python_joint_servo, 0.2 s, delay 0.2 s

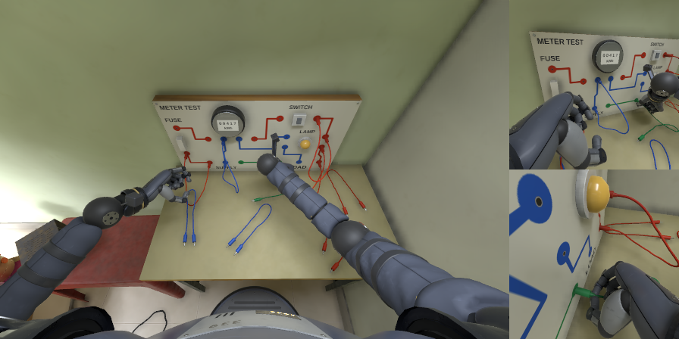R joints 36 5 -46 69 -8 -89 145, 633 -105 49, 54 21 -81, -1 -97 -26, 0, tips 17 39 105, 19 52 107, 7 45 63, -10 43 56, -22 42 51. L joints -15 51 -4 124 60 -31 30, 450 202 192, 19 -67 -72, -97 0 -26, 17, tips 17 -24 107, 17 -69 108, 6 -43 74, -10 -40 66, -21 -39 60. Torso joints 749. Base. Head 0 52. Camera 126 0 694, 62 0 -78, 0 -100 0
right.servo_j([0.622, 0.080, -0.807, 1.212, -0.145, -1.553, 2.534])
right.gripper.move(0.000)
right.move_thumb(0.017, 0.039, 0.105)
right.move_index(0.019, 0.052, 0.107)
right.move_middle(0.007, 0.045, 0.063)
right.move_ring(-0.010, 0.043, 0.056)
right.move_little(-0.022, 0.042, 0.051)
left.servo_j([-0.258, 0.882, -0.073, 2.172, 1.054, -0.542, 0.531])
left.gripper.move(0.017)
left.move_thumb(0.017, -0.024, 0.107)
left.move_index(0.017, -0.069, 0.108)
left.move_middle(0.006, -0.043, 0.074)
left.move_ring(-0.010, -0.040, 0.066)
left.move_little(-0.021, -0.039, 0.060)
torso.move(0.749)
base.move(0.000, 0.000, 0.000)
head.move(0.000, 0.901)

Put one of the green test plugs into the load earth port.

right.servo_j([0.624, 0.079, -0.806, 1.210, -0.145, -1.551, 2.532])
right.gripper.move(0.008)
right.move_thumb(0.017, 0.027, 0.107)
right.move_index(0.017, 0.068, 0.108)
right.move_middle(0.007, 0.044, 0.072)
right.move_ring(-0.010, 0.040, 0.063)
right.move_little(-0.022, 0.041, 0.057)
left.move_thumb(0.017, -0.025, 0.107)
left.move_little(-0.021, -0.039, 0.059)
head.move(-0.001, 0.901)
